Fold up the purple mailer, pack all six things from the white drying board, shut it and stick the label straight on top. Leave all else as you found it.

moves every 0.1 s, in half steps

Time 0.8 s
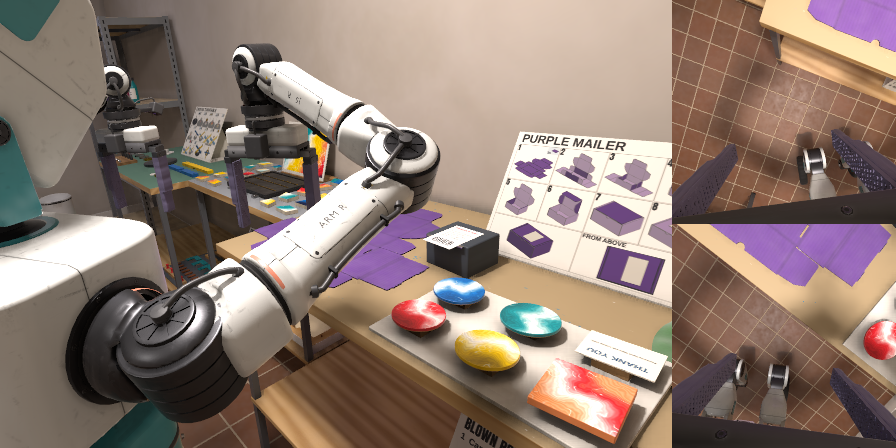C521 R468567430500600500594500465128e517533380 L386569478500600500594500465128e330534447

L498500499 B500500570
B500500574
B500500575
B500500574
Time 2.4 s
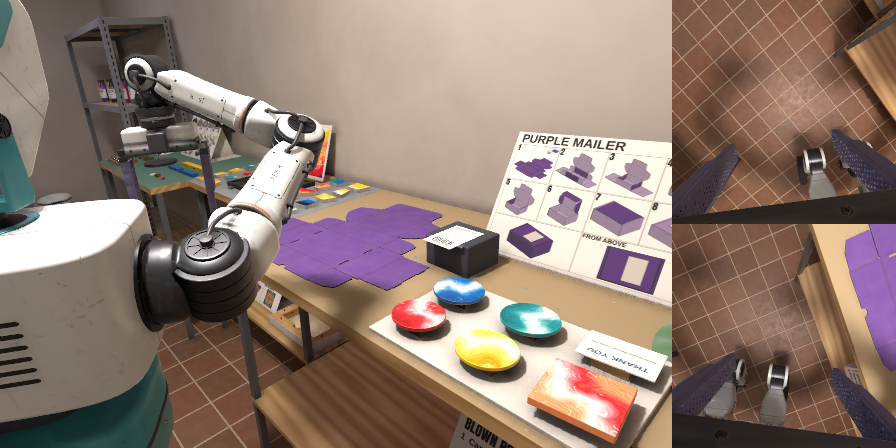C521 R415567459500600500599500515128e481533440 L320569461500600500599500515128e285534402

B547500501
B554500501
B559500501
B563500501
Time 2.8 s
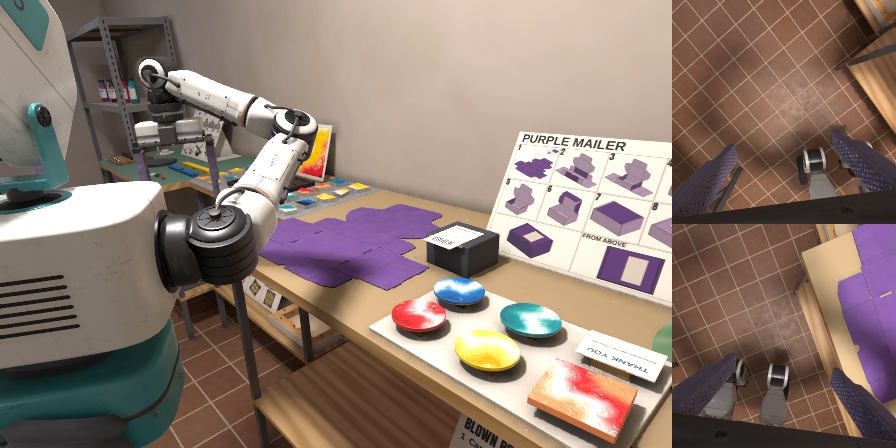C521 R411567484500600500599500515128e477533463 L316569486500600500599500515128e282534424

B565500500
B564500500
B562500501
B559500501
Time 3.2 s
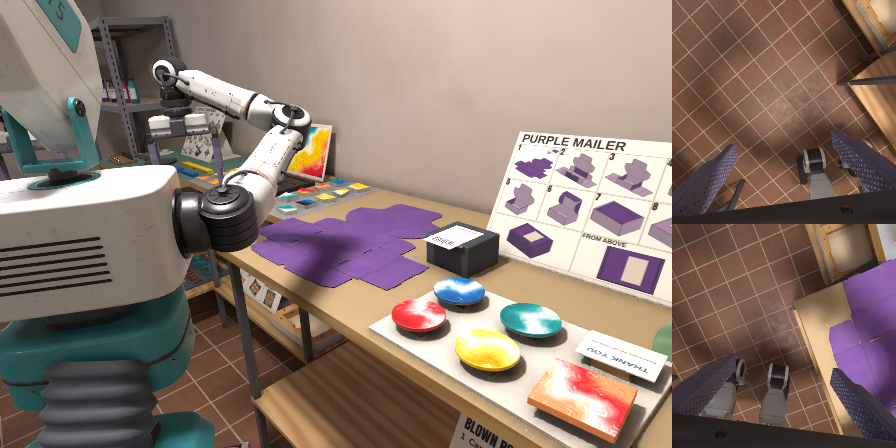C521 R407567512500600500599500515128e472533491 L312569514500600500599500516128e277534453

B553500501
B546500501
B537500500
B528500500
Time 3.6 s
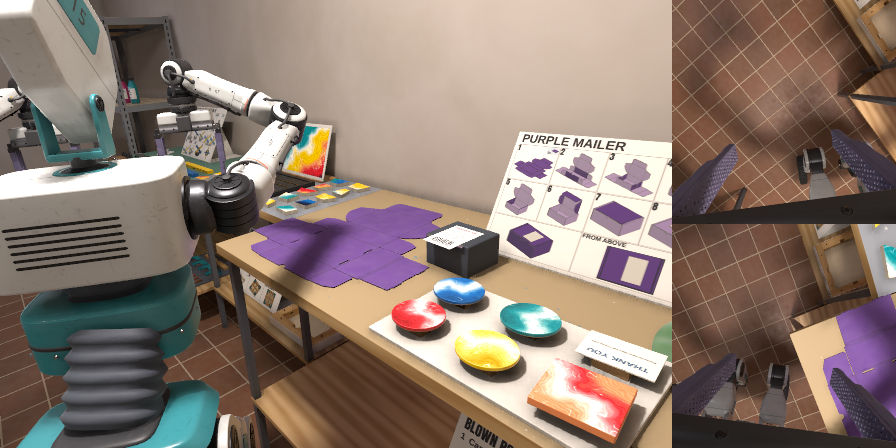C521 R403567531500600500599500515128e469533512 L308569533500600500599500516128e274534473

B517500500
B507500500
B501500495
B499500487
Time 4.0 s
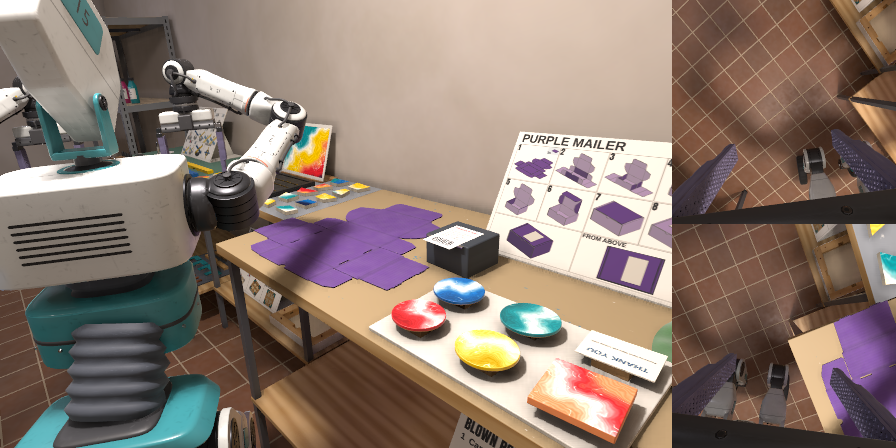C521 R404567534500600500599500514128e468533516 L309569536500600500599500515128e273534478

B499500477
L502500501 B500500467
R502500501 L502500501 B501500458
B501500451
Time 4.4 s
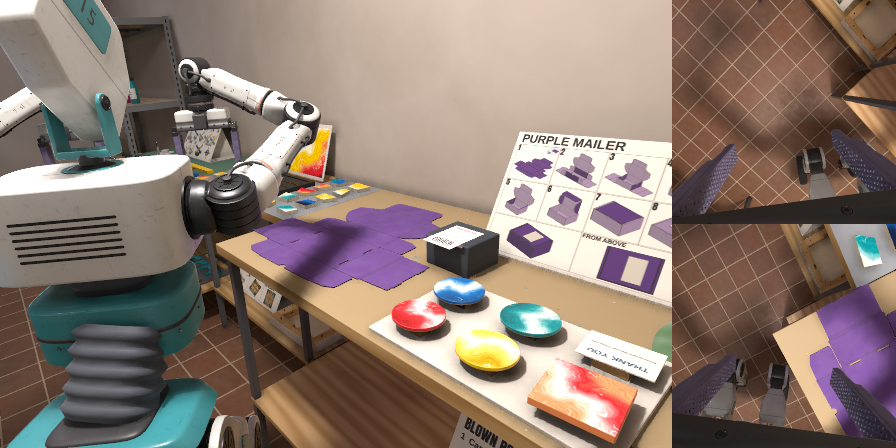C521 R416567531500600500600500503128e477533508 L322569544500600500600500504128e279534489

L502500501 B501500444
R501500498 B500500437
R503500499 L502500501 B500500431
B500500427
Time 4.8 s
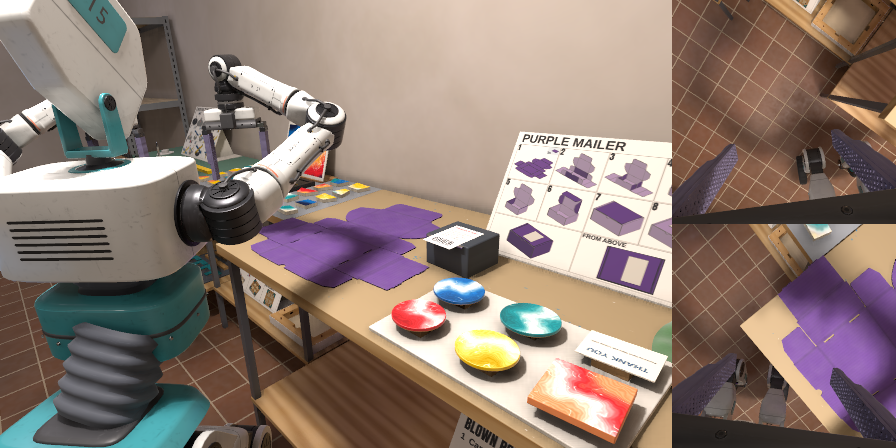C521 R437567524500600500599500483128e492533490 L348569555500600500599500484128e294534509

B500500424
B500500422
B500500421
B500500421
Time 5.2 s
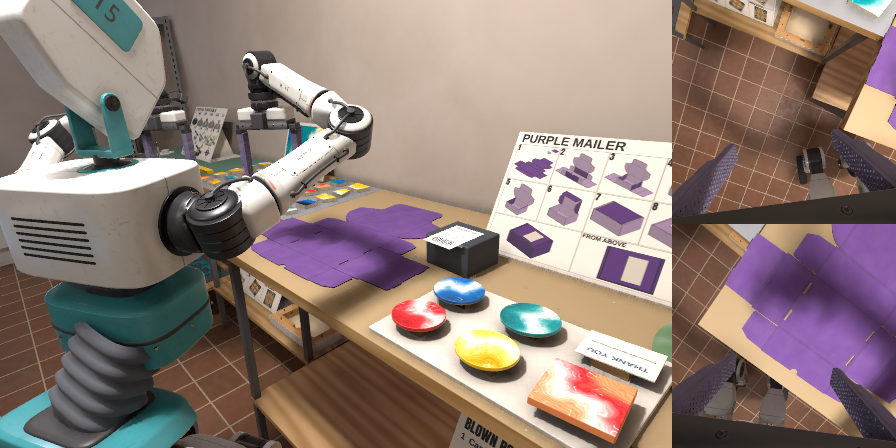C521 R460567509500600500592500460128e504533463 L381569562500600500592500460128e317534529

B500500423
B500500426
L500500500 B500500429
B500500434
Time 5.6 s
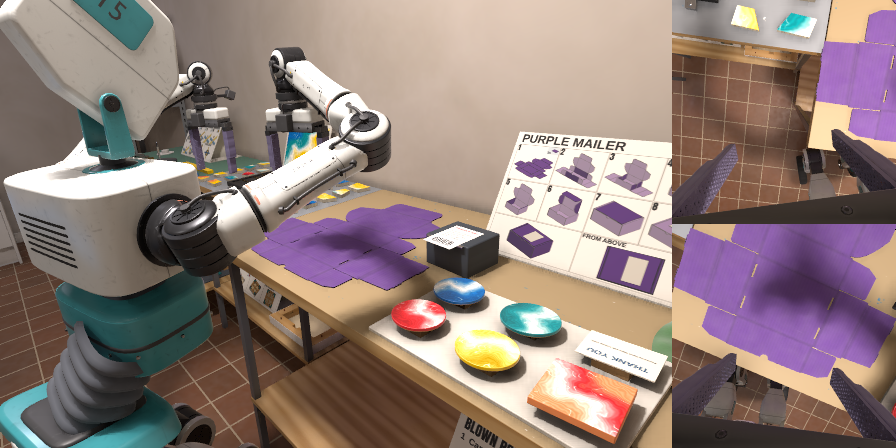C521 R477567491500600500580500440128e510533436 L412569560500600500580500441128e343534543

B500500440
B500500447
B500500454
R499500502 L497500501 B500500463
